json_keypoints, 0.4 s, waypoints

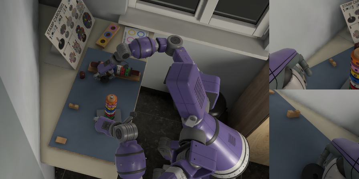R 603 -243 23, -6 13 -99, 91 42 0, 31, tips 15 15 109, 16 78 109, 6 45 63, -10 42 56. L 495 138 251, -5 -33 -94, -99 13 0, 38, tips 15 -11 114, 15 -83 115, 6 -44 74, -10 -40 66. Base. Camera 390 740 1539, 2 -54 -84, -97 -21 12
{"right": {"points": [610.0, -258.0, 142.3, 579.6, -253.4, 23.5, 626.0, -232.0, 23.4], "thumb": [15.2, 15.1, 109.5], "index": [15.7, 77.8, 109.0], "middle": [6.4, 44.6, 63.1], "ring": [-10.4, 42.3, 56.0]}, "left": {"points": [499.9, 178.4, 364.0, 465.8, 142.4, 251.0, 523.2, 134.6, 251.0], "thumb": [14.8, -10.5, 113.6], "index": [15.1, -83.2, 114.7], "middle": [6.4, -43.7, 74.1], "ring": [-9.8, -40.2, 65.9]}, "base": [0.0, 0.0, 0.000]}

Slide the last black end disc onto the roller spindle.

{"right": {"points": [577.7, -176.0, 261.1, 555.0, -166.7, 142.2, 589.1, -154.0, 142.3], "thumb": [15.6, 23.1, 108.4], "index": [16.5, 70.3, 107.1], "middle": [6.5, 44.7, 62.8], "ring": [-10.4, 41.9, 56.1]}, "left": {"points": [499.6, 178.7, 364.2, 465.6, 142.6, 251.2, 522.9, 134.8, 251.2], "thumb": [15.2, -11.0, 113.0], "index": [15.3, -83.0, 114.6], "middle": [6.4, -43.7, 74.2], "ring": [-9.8, -40.2, 66.0]}, "base": [-0.2, 0.2, 0.000]}
